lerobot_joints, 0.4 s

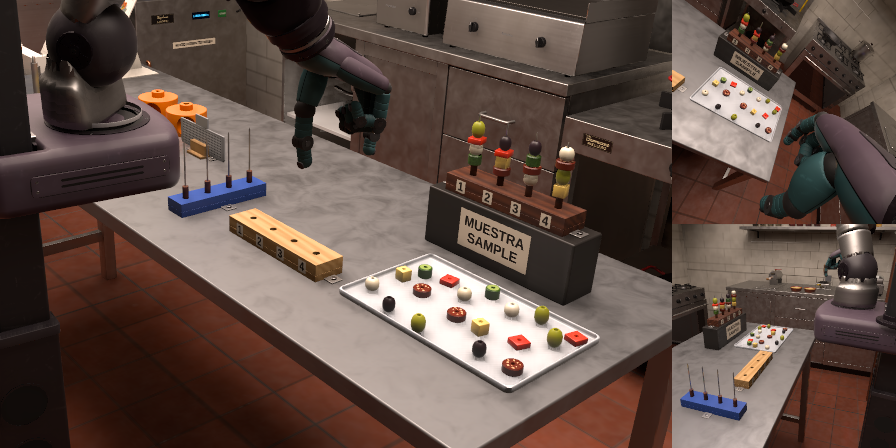R joints 44 23 -53 106 58 76 -119, 195 -380 356, 0 0 -100, 100 0 0, 48, tips 15 3 124, 15 89 125, 6 44 74, -10 40 66, -21 39 60. Torso joints 854. Base. Camera -319 -1090 657, 54 74 -41, 82 -57 5
{"j1.pos": 44.1, "j2.pos": 23.3, "j3.pos": -52.6, "j4.pos": 105.6, "j5.pos": 57.9, "j6.pos": 75.6, "j7.pos": -118.8, "grip.pos": 50, "thumb_x.pos": 15.2, "thumb_y.pos": 3.4, "thumb_z.pos": 124.5, "index_x.pos": 15.5, "index_y.pos": 89.2, "index_z.pos": 125.4, "middle_x.pos": 5.9, "middle_y.pos": 43.8, "middle_z.pos": 74.0, "ring_x.pos": -9.9, "ring_y.pos": 39.9, "ring_z.pos": 66.2, "little_x.pos": -21.1, "little_y.pos": 39.4, "little_z.pos": 59.8, "t1.pos": 853.8, "forward.pos": 0.0, "left.pos": 0.0, "turn_left.pos": 0.0}

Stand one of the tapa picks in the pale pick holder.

{"j1.pos": 29.6, "j2.pos": 7.0, "j3.pos": -52.5, "j4.pos": 122.7, "j5.pos": 51.0, "j6.pos": 60.2, "j7.pos": -111.3, "grip.pos": 22, "thumb_x.pos": 15.2, "thumb_y.pos": 21.6, "thumb_z.pos": 124.4, "index_x.pos": 15.5, "index_y.pos": 68.9, "index_z.pos": 125.2, "middle_x.pos": 5.9, "middle_y.pos": 43.8, "middle_z.pos": 73.9, "ring_x.pos": -10.0, "ring_y.pos": 39.9, "ring_z.pos": 66.2, "little_x.pos": -20.9, "little_y.pos": 39.4, "little_z.pos": 59.6, "t1.pos": 853.8, "forward.pos": -0.1, "left.pos": 0.1, "turn_left.pos": 0.0}
